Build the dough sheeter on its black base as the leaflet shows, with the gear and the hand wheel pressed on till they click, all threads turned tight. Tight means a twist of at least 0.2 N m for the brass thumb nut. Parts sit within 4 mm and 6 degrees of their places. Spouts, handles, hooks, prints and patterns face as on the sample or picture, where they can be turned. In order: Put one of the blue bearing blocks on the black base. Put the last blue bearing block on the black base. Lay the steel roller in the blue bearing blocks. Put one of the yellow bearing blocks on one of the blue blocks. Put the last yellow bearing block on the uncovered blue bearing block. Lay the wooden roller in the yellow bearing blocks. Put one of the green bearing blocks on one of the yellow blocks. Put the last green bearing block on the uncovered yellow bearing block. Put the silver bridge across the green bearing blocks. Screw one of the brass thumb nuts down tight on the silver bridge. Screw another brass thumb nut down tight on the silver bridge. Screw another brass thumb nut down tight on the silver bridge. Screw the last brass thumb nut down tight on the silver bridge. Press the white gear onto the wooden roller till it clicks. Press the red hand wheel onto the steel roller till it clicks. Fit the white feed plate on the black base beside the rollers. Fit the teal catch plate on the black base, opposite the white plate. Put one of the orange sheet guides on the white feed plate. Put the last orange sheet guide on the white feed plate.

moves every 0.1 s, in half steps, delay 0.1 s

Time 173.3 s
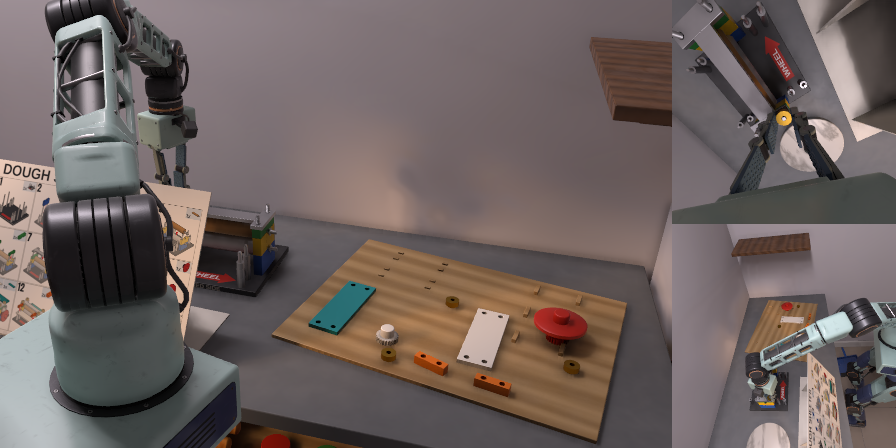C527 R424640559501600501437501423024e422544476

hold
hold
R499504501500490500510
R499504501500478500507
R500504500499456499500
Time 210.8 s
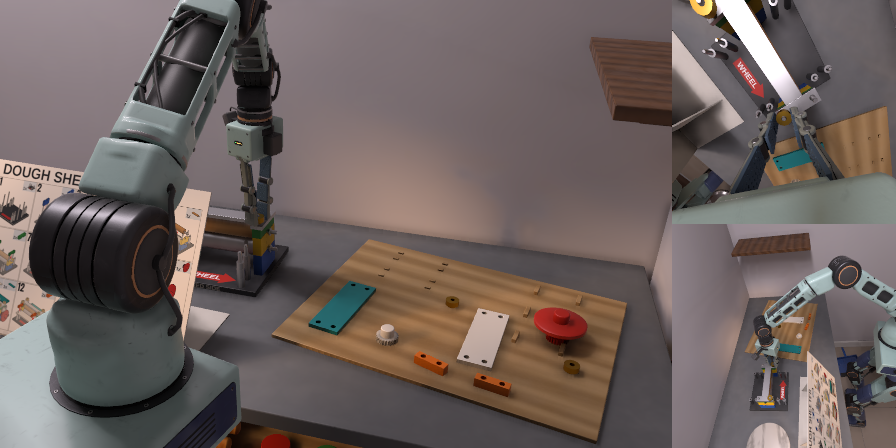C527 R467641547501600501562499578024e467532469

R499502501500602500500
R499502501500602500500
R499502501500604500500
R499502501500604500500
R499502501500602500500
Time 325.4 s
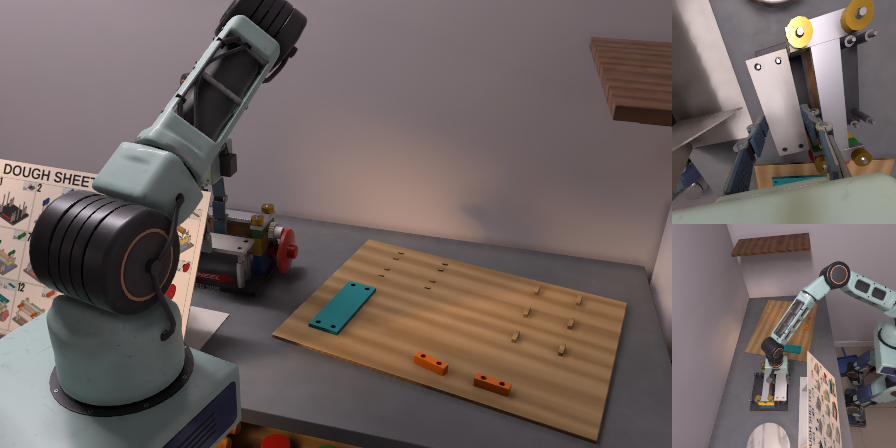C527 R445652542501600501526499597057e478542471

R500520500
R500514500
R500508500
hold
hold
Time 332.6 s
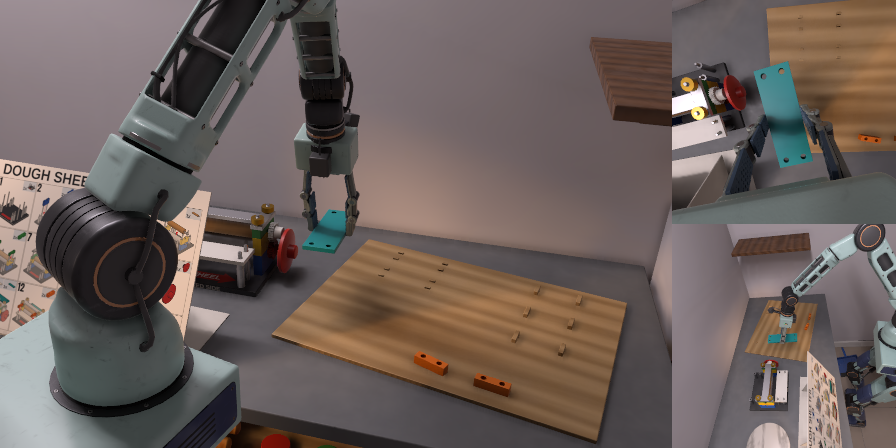C527 R500634527507598520598497480057e487516440

R433480572496438502500
R433486572496440502500
R433490572499440501500
R434494570500440503500
R434496570502440504500
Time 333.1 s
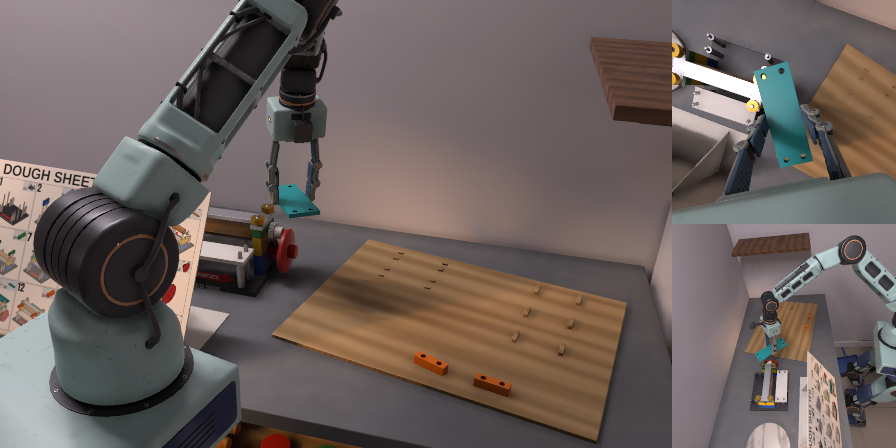C527 R482629547495599515593499537057e490528453

R433498572502438504500
R433502572504438504500
R435506573506440505500
R436512572506440505500
R436524572509440505500
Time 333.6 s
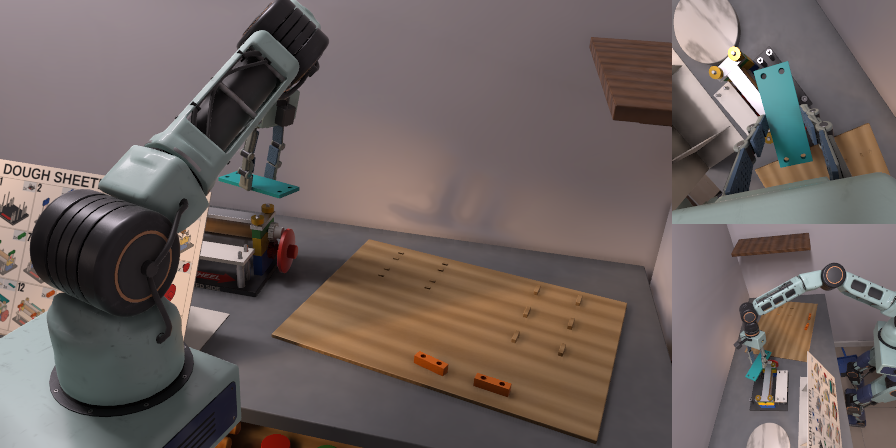C527 R464629566483598510557502582057e485547471

R447546560509452505500
R461564545507464504500
R482572525507480501500
R496566510
R504546501
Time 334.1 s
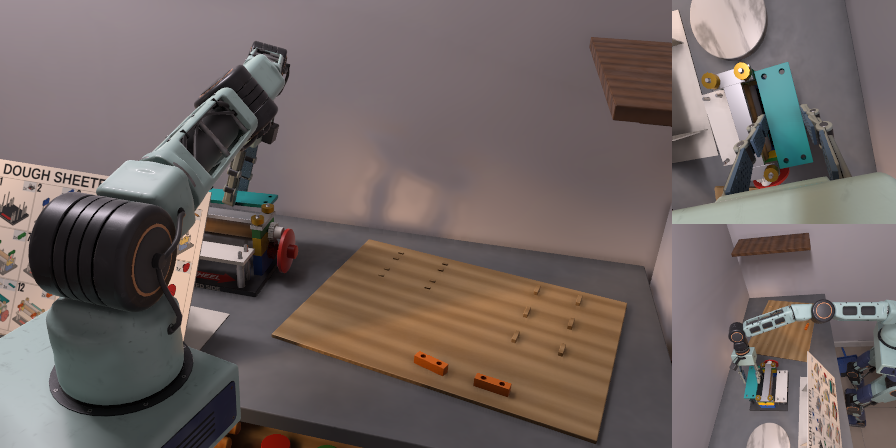C527 R453646578476597507525499597057e468574485

R503526500500502500500
R501508501
hold
hold
hold
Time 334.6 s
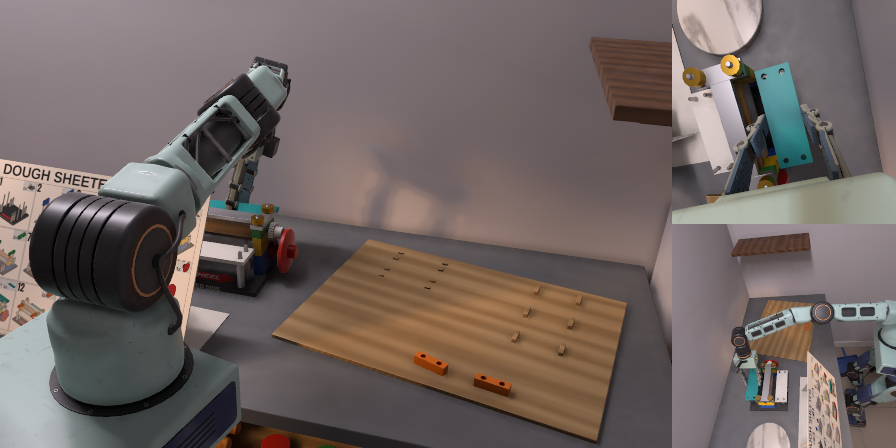C527 R453649578476597507525499597057e468576486

hold
R501508496500500503500
R501516493500500506500
R501520496
R500522497500500503500
R499520499
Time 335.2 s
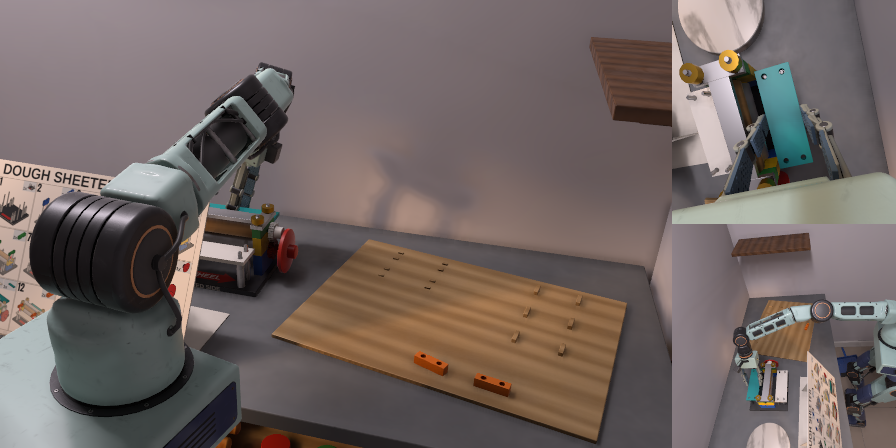C527 R453653577474596507525500597057e471576485

R503516500
hold
hold
hold
R501500499501500499510
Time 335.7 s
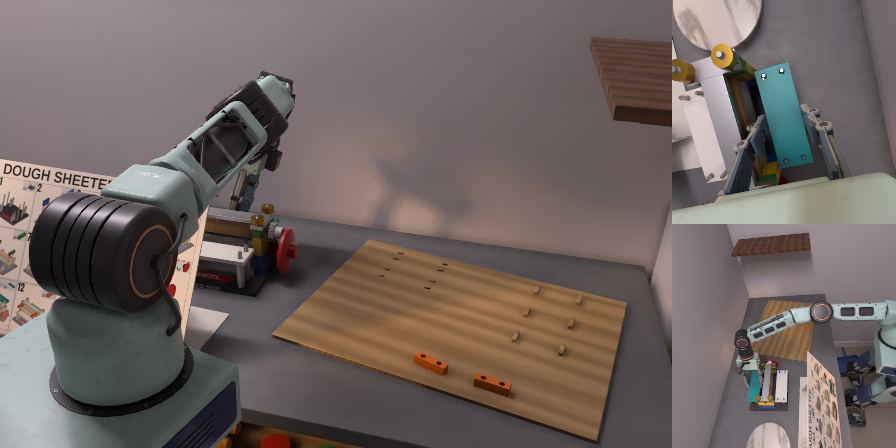C527 R453656577473596507525500597057e471578485

R501500499501500499507
R500500500500500500500
hold
R497502500
hold
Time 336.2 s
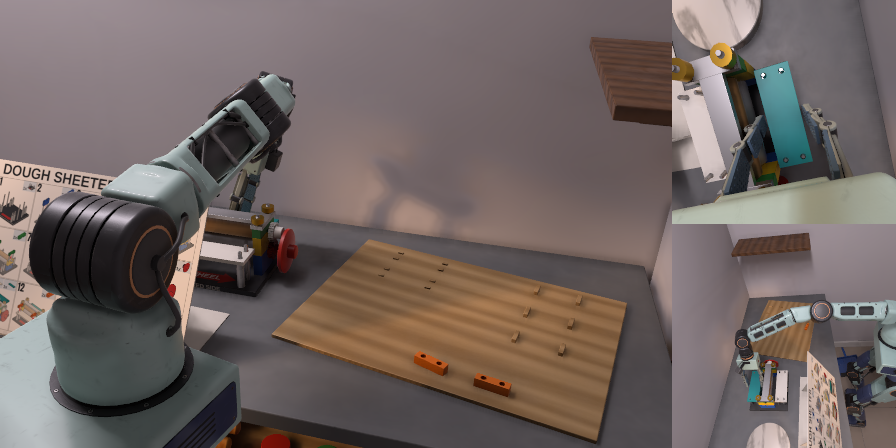C527 R453656577474596508526499597064e471577485

hold
R502480507
R503458511
R502446507
R503440503
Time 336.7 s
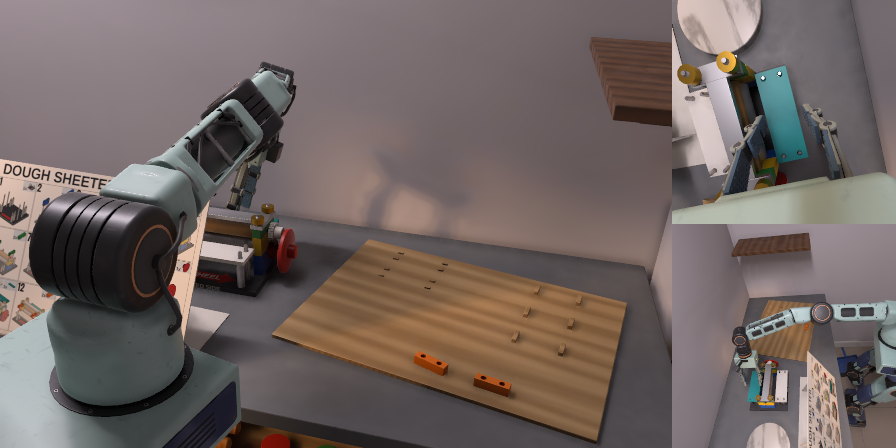C527 R453648579473596508526499597064e468576485

R517432497499502499500
R529430489499504499500
R536448485499504499500
R538472480499504499496e538472486
R543488466497504497500e565460468
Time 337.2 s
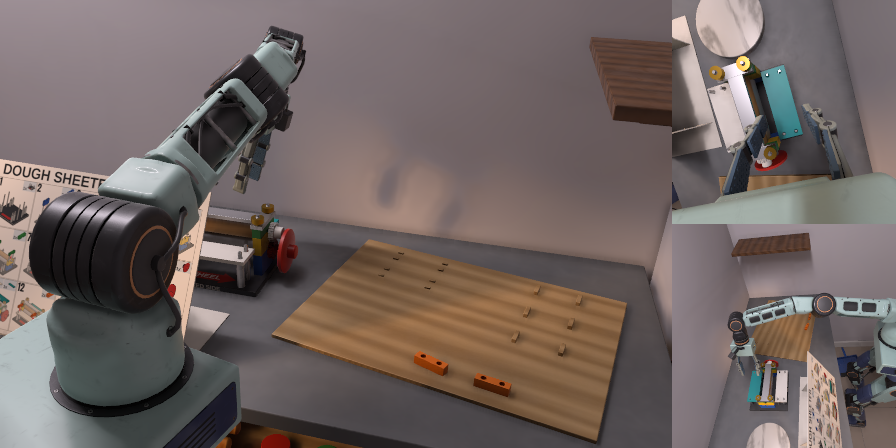C527 R460634576475597508528499596064e471568484

R553490446496506496496
R565492427496508496500
R568500418496508496500
R569504417496508496500
R568508416496508496496
